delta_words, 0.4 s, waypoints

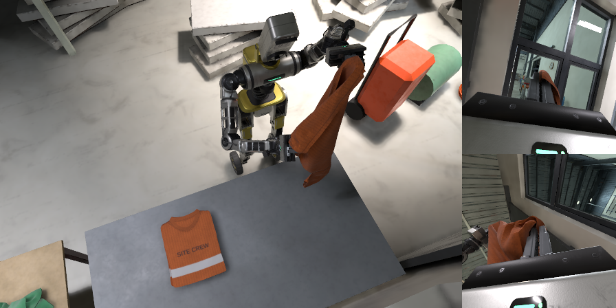R 221 1024 537, 29 -82 -50, 3 53 -85, 4. L 349 676 628, 13 -46 -88, -99 0 -15, 3. Base. Camera 2430, -3 89 45, 100 4 0

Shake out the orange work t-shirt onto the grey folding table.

R left 39 up 26 near 16 tipaway 12 ccw 4 tipleft 3 close 4 L right 20 down 29 near 1 tipaway 5 tipleft 1 close 3
